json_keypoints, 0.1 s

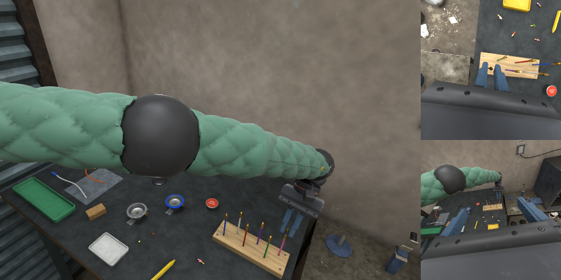R 635 -121 560, 53 78 -34, 84 -55 5, 110. L 952 258 143, -34 -37 -87, -74 68 0, 15. Camera 648 -154 727, 12 83 -54, 99 -11 6
{"right": {"points": [572.0, -214.0, 601.2, 581.2, -85.1, 557.1, 689.8, -156.4, 563.3]}, "left": {"points": [992.0, 301.9, 247.5, 938.8, 269.8, 143.4, 964.5, 246.3, 143.3]}}

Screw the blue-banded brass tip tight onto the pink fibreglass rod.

{"right": {"points": [572.1, -214.4, 601.2, 581.2, -85.5, 557.2, 689.8, -156.7, 563.2]}, "left": {"points": [963.0, 317.4, 247.8, 933.7, 261.8, 144.1, 967.9, 254.8, 144.1]}}
